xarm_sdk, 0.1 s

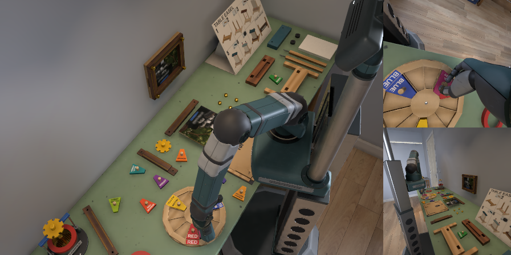R 284 317 52, 39 -46 -80, -52 61 -60, 0, tips 19 39 123, 18 60 109, 6 44 74. Base. Camera 127 846 1424, 19 -57 -80, -96 -27 -3
arm.set_servo_cartesian([284.0, 317.4, 52.1, -143.0, 0.0, -139.6])
arm.set_gripper_position(0)
arm.move_thumb(18.7, 38.7, 123.5)
arm.move_index(17.9, 60.1, 109.1)
arm.move_middle(6.2, 43.7, 74.1)
base.move(0.0, 0.0, 0.0)

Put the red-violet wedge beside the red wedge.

arm.set_servo_cartesian([283.9, 317.4, 49.4, -143.0, 0.0, -139.6])
arm.move_thumb(19.5, 44.9, 121.3)
arm.move_index(18.0, 57.1, 107.7)
